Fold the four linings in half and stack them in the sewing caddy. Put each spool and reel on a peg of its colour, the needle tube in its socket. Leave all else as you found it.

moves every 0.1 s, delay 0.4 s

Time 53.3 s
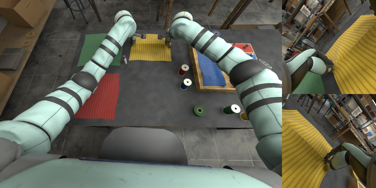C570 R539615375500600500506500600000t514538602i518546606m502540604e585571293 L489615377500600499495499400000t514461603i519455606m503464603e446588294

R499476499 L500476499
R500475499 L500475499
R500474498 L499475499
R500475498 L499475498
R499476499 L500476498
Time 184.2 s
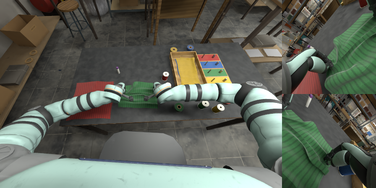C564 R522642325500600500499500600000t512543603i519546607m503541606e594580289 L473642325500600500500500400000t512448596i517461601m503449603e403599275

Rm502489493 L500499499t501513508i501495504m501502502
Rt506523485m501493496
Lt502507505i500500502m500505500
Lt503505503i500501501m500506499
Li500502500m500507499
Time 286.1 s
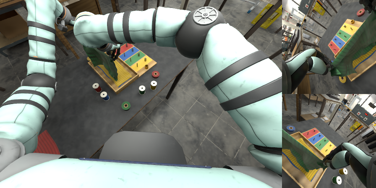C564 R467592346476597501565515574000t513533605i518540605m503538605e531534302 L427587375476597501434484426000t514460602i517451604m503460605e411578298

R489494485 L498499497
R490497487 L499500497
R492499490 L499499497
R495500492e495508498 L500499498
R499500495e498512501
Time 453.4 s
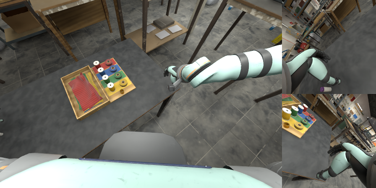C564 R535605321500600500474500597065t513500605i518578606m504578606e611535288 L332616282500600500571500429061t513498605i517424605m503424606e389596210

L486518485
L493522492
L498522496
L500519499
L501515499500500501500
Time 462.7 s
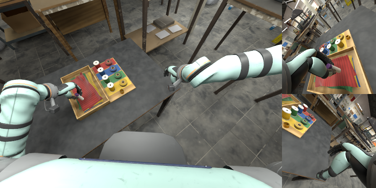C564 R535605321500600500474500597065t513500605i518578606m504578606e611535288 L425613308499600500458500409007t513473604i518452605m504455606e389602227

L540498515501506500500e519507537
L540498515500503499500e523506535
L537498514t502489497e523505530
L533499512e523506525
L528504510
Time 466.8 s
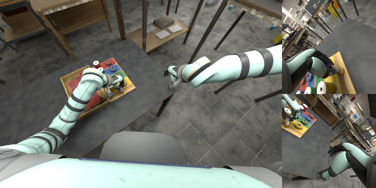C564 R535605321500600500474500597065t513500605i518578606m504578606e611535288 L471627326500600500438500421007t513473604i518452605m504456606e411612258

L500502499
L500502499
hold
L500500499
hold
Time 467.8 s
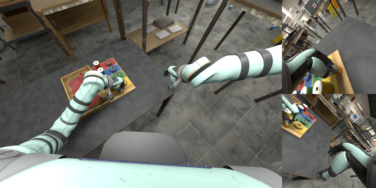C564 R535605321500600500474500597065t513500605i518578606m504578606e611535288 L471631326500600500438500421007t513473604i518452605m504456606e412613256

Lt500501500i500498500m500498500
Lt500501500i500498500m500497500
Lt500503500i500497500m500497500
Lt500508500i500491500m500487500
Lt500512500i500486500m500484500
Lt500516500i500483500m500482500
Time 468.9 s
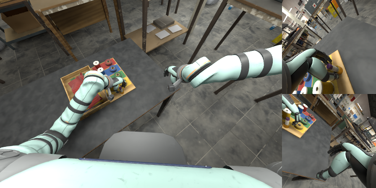C564 R535605321500600500474500597065t513500605i518578606m504578606e611535288 L471631326500600500438500421043t513490605i518433606m504435606e412613256

Lm500499500
hold
hold
hold
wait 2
L500495500
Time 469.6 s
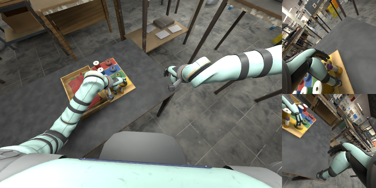C564 R535605321500600500474500597065t513500605i518578606m504578606e611535288 L471631326500600500438500421071t512502604i517419605m503419605e412613256

L500489499
L500482499
L500475499
L498470499
L494466497
L485468494
L473475490e479489498
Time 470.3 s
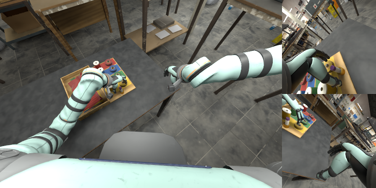C564 R535605321500600500474500597065t513500605i518578606m504578606e611535288 L471625326500600500438500421071t512502604i517419605m503419605e411612258

L465484487500498500500e477492486
L462493486500495500500e476494477
L461497486499492500500e478495471
L460498486499491500500e481494469
L460499486500490501500e483494468
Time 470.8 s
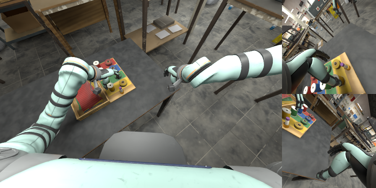C564 R535605321500600500474500597065t513500605i518578606m504578606e610535287 L462610323500600501439500421071t512502604i517419605m503419605e404607263

L461499486500489501500e486495467
L460498486500488500500e489495468
Re498497501 L461498486500487500500e492495468
L461499486499487501500e494495469
L460499486500487501500e497495470
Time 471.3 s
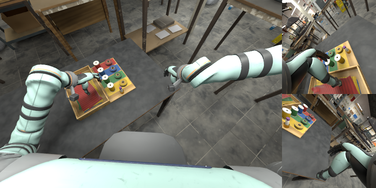C564 R535605321500600500474500597065t513500605i518578606m504578606e611535288 L440609316500600500452500412071t512502604i517419605m503419605e393604247

L460499486500486501500e499496471
L461498486500486501500e500496474
L461498486500486501500e501496475
L460499486499486501500e502497478
L460499486499487500500e503497480
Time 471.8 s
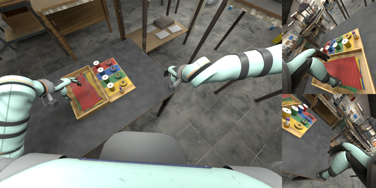C564 R535605321500600500474500597065t513500605i518578606m504578606e610534288 L418609309501600500475501403071t512502604i517419605m503419605e389601229

L460499485500488500500e503497482
L461498485500488501500e503497484
L462498486500489501500e502497488
L465498487500491501500e502497490
L468499489500492501500e501498493
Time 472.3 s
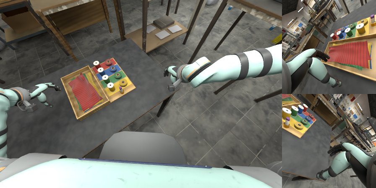C564 R535605321500600500474500597065t513500605i518578606m504578606e610535288 L397608302501600500500500400071t512502604i517419605m503419605e389599215

L472498490500494501500e500498495
L475498490500495501500e500498496
L478498491e499497498
L482498493e499498499
L485498494500499500500e499498500
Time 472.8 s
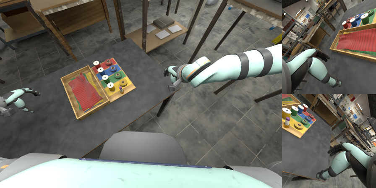C564 R535605321500600500474500597065t513500605i518578606m504578606e610534288 L377608295501600500517500401071t512502604i517419605m503419605e390597208

L489498495e499499500
L493498496
hold
L500498499
hold
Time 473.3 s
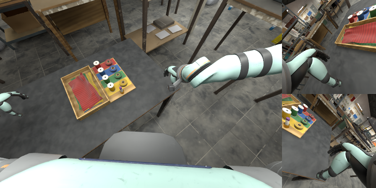C564 R535605321500600500474500597065t513500605i518578606m504578606e610535288 L366608292501600500521500402071t512502604i517419605m503419605e390596207

hold
hold
hold
L502499499
hold
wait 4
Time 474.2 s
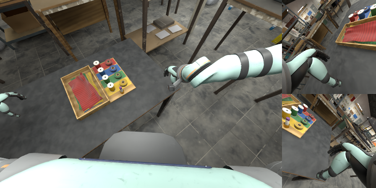C564 R535605321500600500474500597065t513500605i518578606m504578606e610534288 L365608291500600500521500402071t512502604i517419605m503419605e390596207

hold
hold
hold
hold
hold
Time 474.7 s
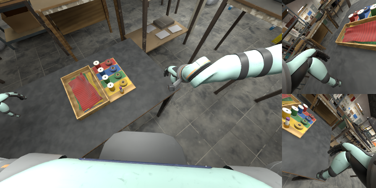C564 R535605321500600500474500597065t513500605i518578606m504578606e610534288 L365608291500600500521500402071t512502604i517419605m503419605e390596207

hold
hold
hold
hold
hold
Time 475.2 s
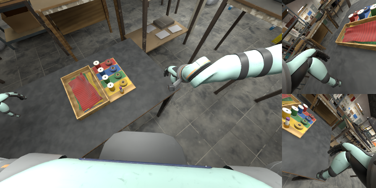C564 R535605321500600500474500597065t513500605i518578606m504578606e610534288 L365608291500600500521500402071t512502604i517419605m503419605e390596207

done
